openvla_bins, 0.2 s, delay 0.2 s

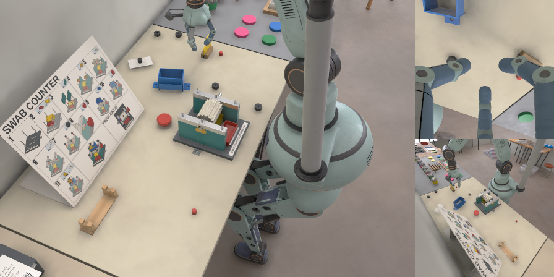R -35 -336 1416, 3 66 75, 38 -70 60, 42, tips 0 -29 146, 25 14 146, -25 15 146. Base. Camera 1013, 2 -64 -77

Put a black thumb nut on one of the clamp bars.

128 128 128 128 128 128 74 128 128 128 128 128 128 128 128 128 129 125 128
